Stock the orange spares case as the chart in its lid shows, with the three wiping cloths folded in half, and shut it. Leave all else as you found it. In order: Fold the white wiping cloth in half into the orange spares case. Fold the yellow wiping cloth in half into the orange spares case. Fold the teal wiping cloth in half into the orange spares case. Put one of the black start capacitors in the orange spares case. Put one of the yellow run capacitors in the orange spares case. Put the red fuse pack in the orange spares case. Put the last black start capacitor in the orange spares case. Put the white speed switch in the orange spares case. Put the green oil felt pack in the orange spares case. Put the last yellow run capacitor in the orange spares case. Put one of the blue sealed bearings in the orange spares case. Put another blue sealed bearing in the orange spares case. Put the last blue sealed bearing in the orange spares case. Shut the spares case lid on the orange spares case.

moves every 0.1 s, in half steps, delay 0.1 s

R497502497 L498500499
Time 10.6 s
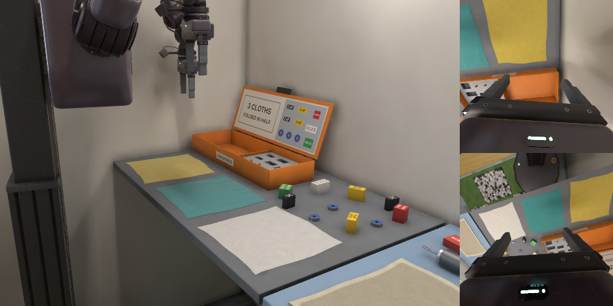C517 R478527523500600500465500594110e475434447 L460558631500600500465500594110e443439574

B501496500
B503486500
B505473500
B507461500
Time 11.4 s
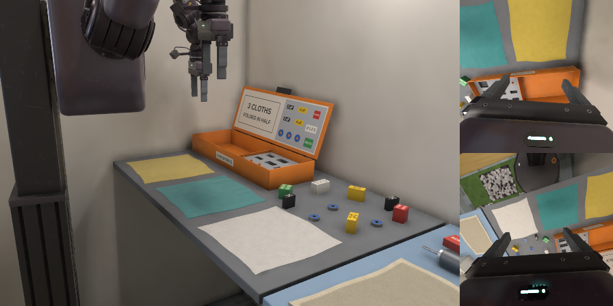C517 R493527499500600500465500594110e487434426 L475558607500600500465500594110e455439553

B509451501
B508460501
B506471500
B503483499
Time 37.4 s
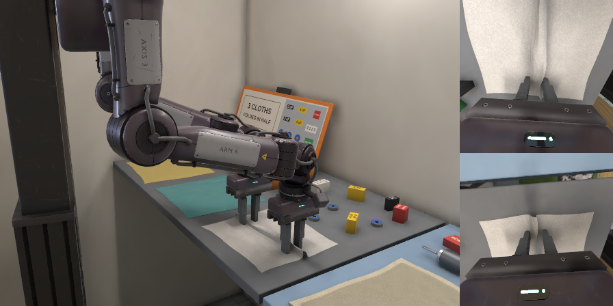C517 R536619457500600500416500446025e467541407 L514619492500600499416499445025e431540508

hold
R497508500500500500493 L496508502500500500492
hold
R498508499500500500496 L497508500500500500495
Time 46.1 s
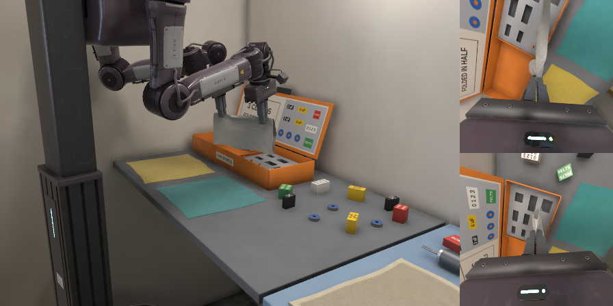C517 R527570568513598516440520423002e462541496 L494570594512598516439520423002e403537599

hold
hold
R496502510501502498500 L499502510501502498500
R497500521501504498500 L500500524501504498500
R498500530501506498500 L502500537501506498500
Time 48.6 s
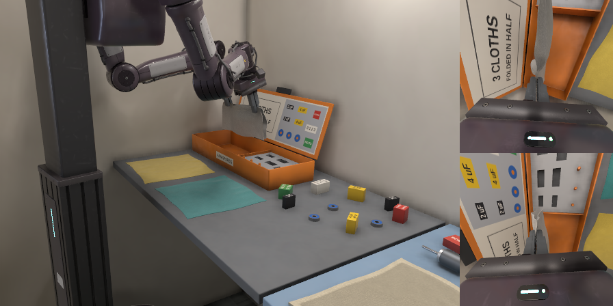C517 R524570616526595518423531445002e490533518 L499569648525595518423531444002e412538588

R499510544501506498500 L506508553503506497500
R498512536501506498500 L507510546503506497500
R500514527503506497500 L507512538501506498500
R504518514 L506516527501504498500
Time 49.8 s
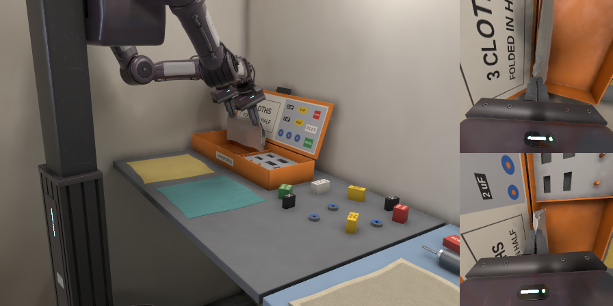C517 R525585629529594518420534451002e492526530 L503585665529594517420534451002e423534590

R500504497
hold
hold
hold
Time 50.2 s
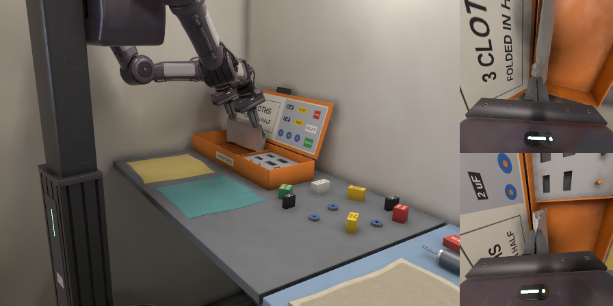C517 R525587629529594518420534451002e492526530 L503587665529594518420534451002e424533590

hold
hold
hold
hold
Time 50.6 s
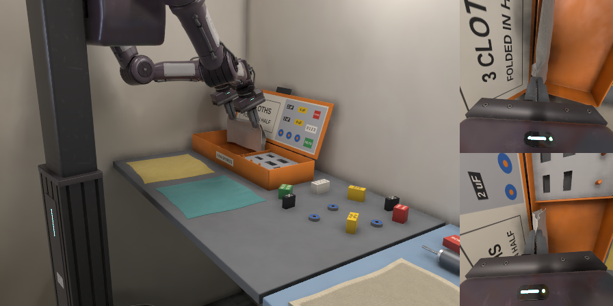C517 R525587629529594518420534451002e492526530 L503587665529594518420534451002e424533590

hold
hold
hold
hold
R498508496 L500508497
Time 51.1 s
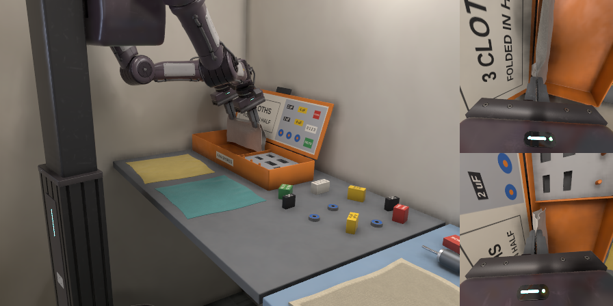C517 R525587629529594518420534451002e492526530 L503587665529594518420534451002e424533590

R498516496 L500516497
R498522496 L497522497503500500500
R497524495 L494524498
R494524492500502500500 L491526495
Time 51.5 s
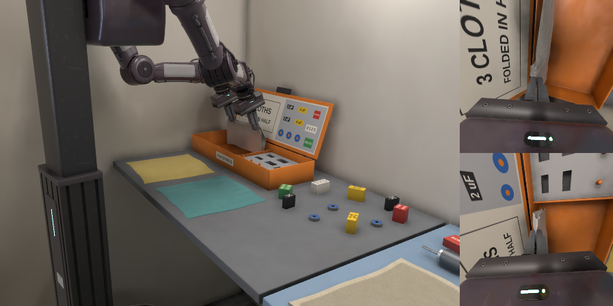C517 R525590629529594518420534451002e492526531 L503590665529594518420534451002e423534590

R489522491 L490522494
R486520488 L485520490
R483520486 L482520487
R481520486 L479520487
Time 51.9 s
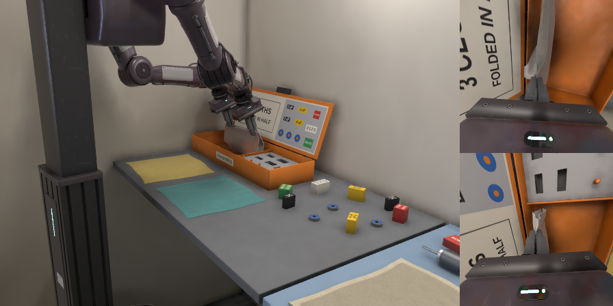C517 R523595627529594517420534451002e491526530 L501595664529594518420535451002e422535588

R481520486 L481516489
R482518487 L481518489
R482518487 L482518487
R483518486 L481518486
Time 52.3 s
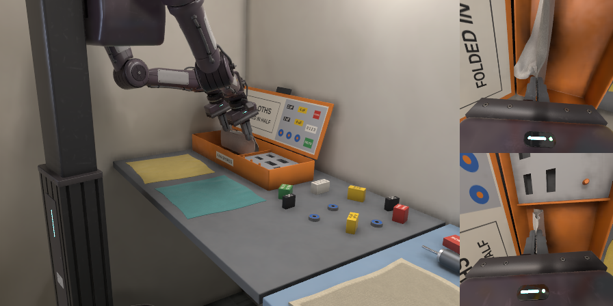C517 R518598625529594518420534451002e489528527 L496599661529594518420535451002e419536585

R483518486 L481518489
R482520487 L481520489
R482520487 L484520488
R483520486 L484520488
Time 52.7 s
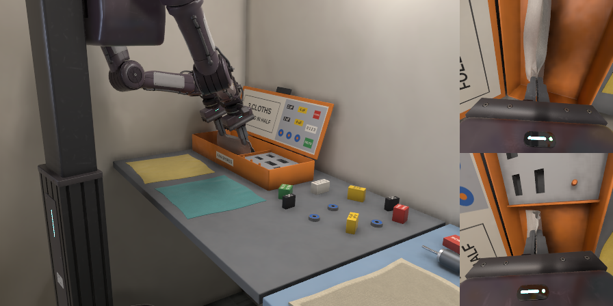C517 R514603622529594518420534451002e488530525 L492603658529594518420535451002e416538581

R482520487 L482518490
R482522487 L481518489
R482522487 L481520489
R484520488 L482522490
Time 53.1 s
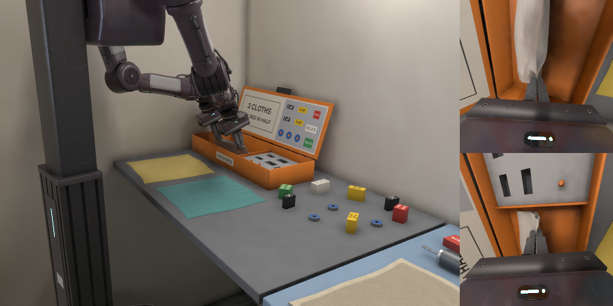C517 R511607620529594518420534451002e487531523 L489607656529594518420535451002e414538579

R485520490 L482522490e486504498
R486520488 L485518490
R488516489 L487514491
R491512492 L490512494
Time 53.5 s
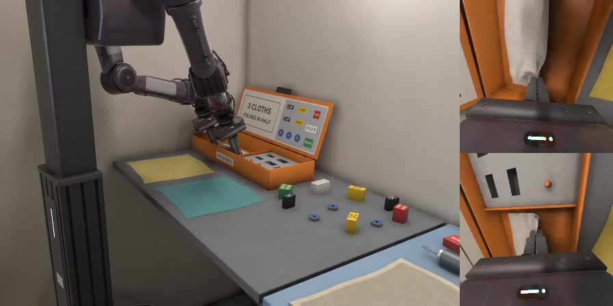C517 R507611618529594518420534451002e486532522 L485611654529594518420535451002e411539577

R492508493 L493510496
R495506496 L497506497
hold
hold
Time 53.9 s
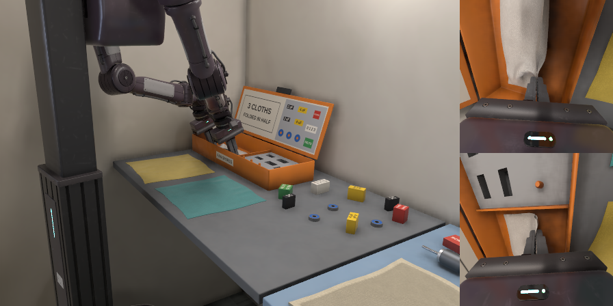C517 R505613617529594518420534451002e485533522 L483613653529594518420535451002e411539576

R501500498
R501500498500500500520 L500500500500500500520
hold
hold
hold
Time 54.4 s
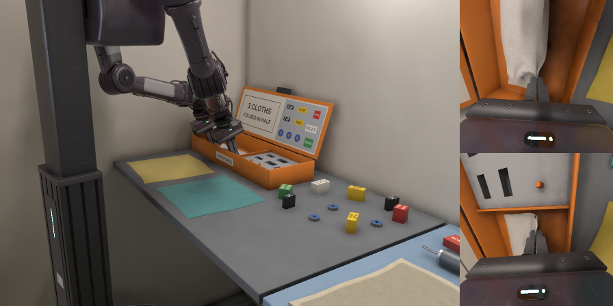C517 R506613617529594517420534451002e485533522 L483613653529594518420534451004e411539576

hold
hold
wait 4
R498500499 L500500497
R497494497 L495494496
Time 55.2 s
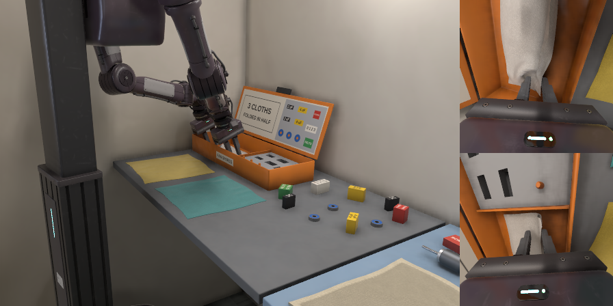C517 R506613617529594517420534451022e485533522 L483613653529594518420535451022e411539576

R494488495 L494488495
R492482493503498500500 L492482493499500502500
R491478492 L489476491
R489476491500500500500 L488474492
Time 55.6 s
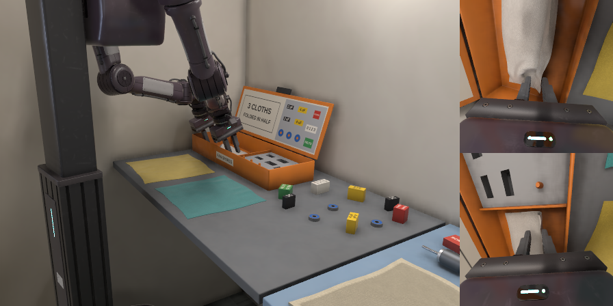C517 R504609616529594519420535451022e486534518 L482609653529594518420534451022e409540574

R489474491 L489474491
R489474491 L488474492
R490476494499500502500 L490474494
R490476494497500503500 L491474492499500502500
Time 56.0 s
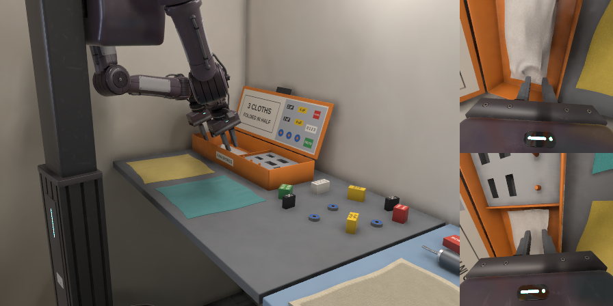C517 R502604615529594519420535451022e486535516 L480604651529594518420534451022e407540572

R491476492 L491474492497500503500
R491478492499500502500 L490478494
R492480493499500502500 L492482493500500503500
R494484495500500503500 L494486495500500503500
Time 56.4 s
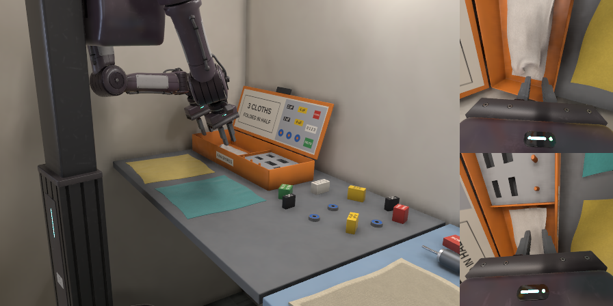C517 R500598613528595517419532450022e486535514 L478598650527595517419532450022e405540571

R495490496 L495490496499500502500
hold
hold
hold
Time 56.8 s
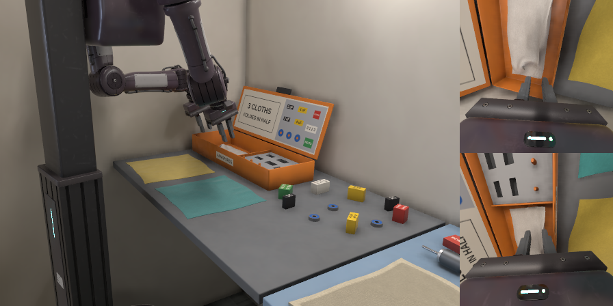C517 R499595613526595517419531450022e486536513 L477595649526595516419531450022e404541571

hold
hold
hold
R498500496 L498500496
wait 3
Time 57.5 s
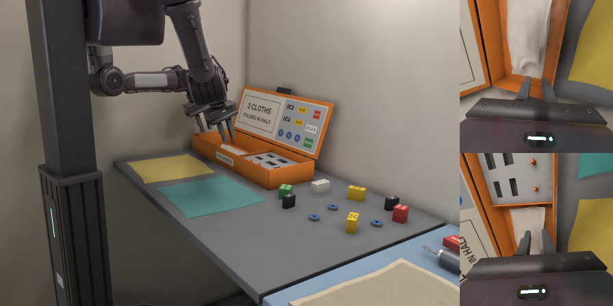C517 R499595613526595517419531450022e486536513 L477595649526595516419531450022e404541571

R485494487496500505528 L486492488497502503528
R467488477493502508500 L470486477495502509500
R450486467492504509500 L454484465495502512500
R438488456491504513500 L440488456492502515500
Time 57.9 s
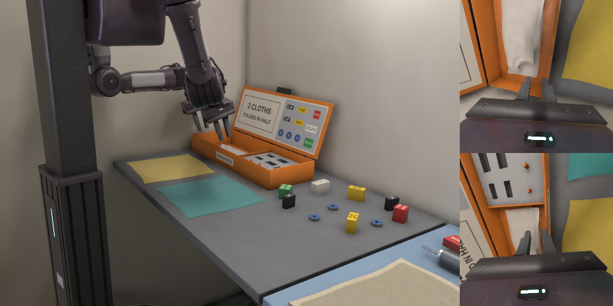C517 R495593609523596514417526450023e484537512 L472593646522597514417526450023e401541571

R433494452491502513500 L437496453491502513500
R436504452492502512500 L437504453492502512500
R437512453492502512500 L439510452492502512500
R436516452492502512500 L439514455492502512500
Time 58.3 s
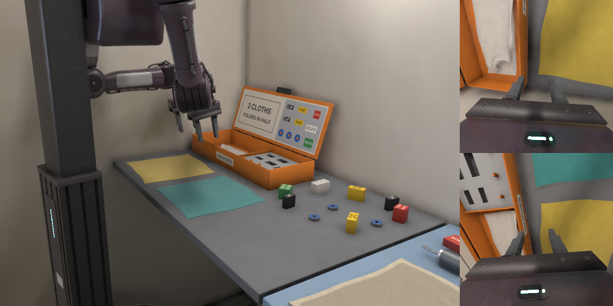C517 R480592599513599507414515451050e477539505 L458592636513599508414515451050e390541567

R436518452492502512500 L440518456492502512500
R439520455495502512500 L442522457495502512500
R446524458495502512500 L448526460496502510500
R454526465495500509500 L455526466495500509500
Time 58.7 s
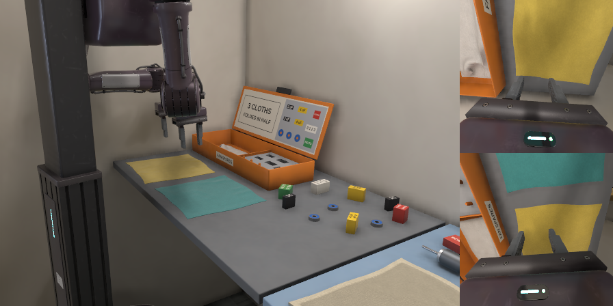C517 R466596589504600502413505451050e471541498 L445596626504600503413505451050e380539563

R466522475496500505500 L467522477495500506500
R478518483497500503500 L478516483496500505500
R488510489499500504500 L489508491
hold
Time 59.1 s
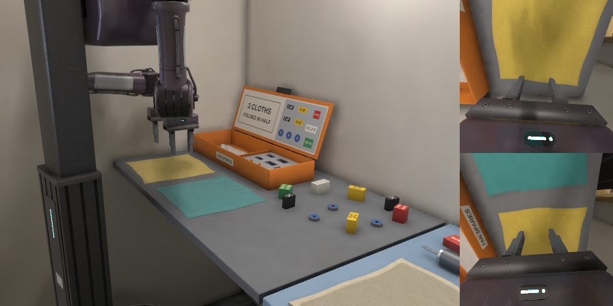C517 R459600584500600499413500451050e467541495 L439600622500600500413500451050e375537559

hold
L500502497
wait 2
L513494509504500501506
L528484519506500502500
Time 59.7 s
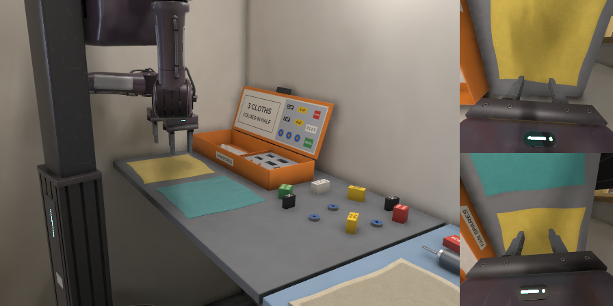C517 R459600584500600499413499452050e467541495 L439600622500600499413500451050e375537559

L543478530506498502500
L552476538507498504500
L557478542507498504500
L557484542507498504500
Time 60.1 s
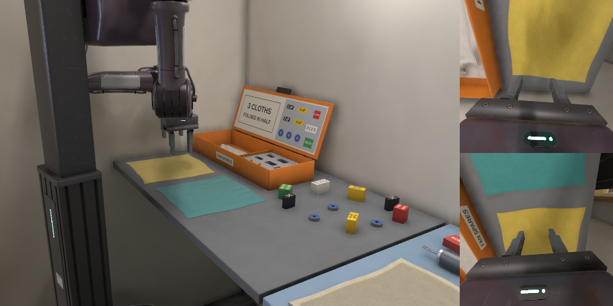C517 R459600584500600499413499452050e467541495 L448595628497600505413500451056e378540571

R500502497 L558490543507498504500
L558496543507498504500
L560500544509498505500
L560500547509500505500
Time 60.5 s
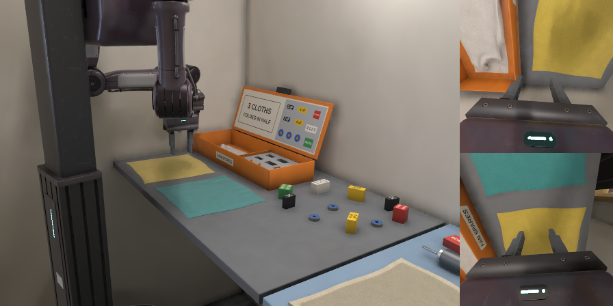C517 R459600584500600499413499452050e467541494 L461593638494599510414500449056e388541585

L559500548509500502500
L557502547509498502500
L556504546507498504500
L556510546
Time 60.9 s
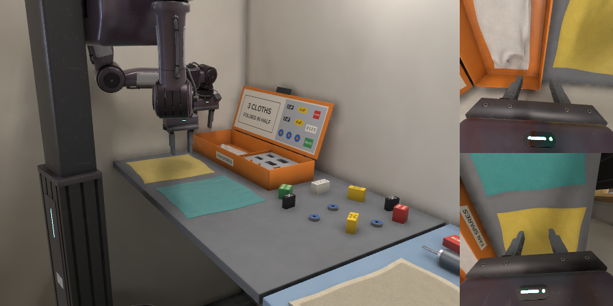C517 R459600584500600499413499452050e467541494 L474593649490598516415500448056e401538596

L553526546503500500500
L547540541
L530546526
L514546512
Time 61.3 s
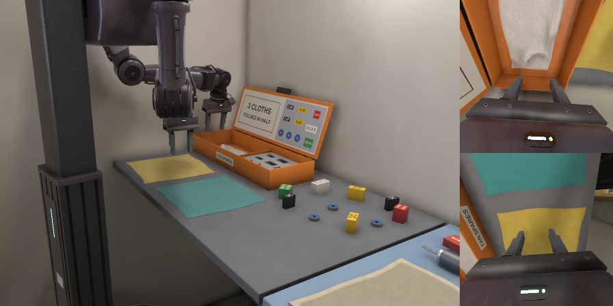C517 R459600584500600499413499452050e467541494 L485599660488598518415500448056e416533602

L505540504
L502532501
L500518500
hold
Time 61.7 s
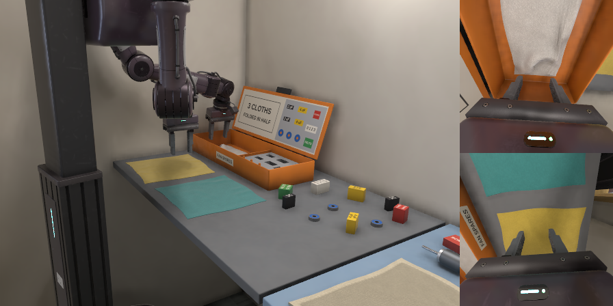C517 R459600584500600499413499452050e467541494 L487607662489598518415500448056e422530603

hold
hold
L498508499
L498516499
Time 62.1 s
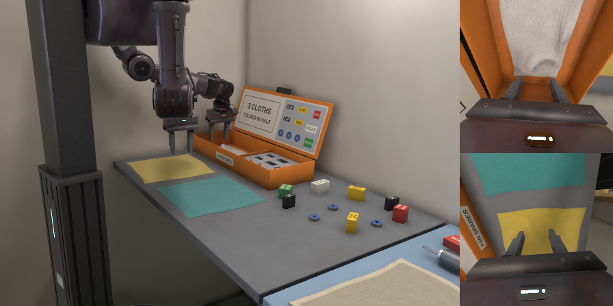C517 R459600584500600499413499452050e467541494 L487609662489598518415500448056e422530603

L501520498
L500524500
L500524500
L498522499498500499500
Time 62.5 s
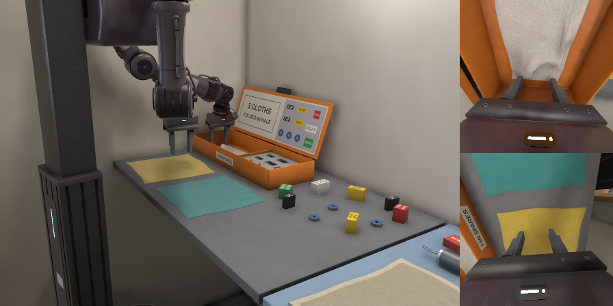C517 R459600584500600499413499452050e467541494 L487613662489598518415500448056e424529603

L500516497
L501512498500500500500
hold
hold
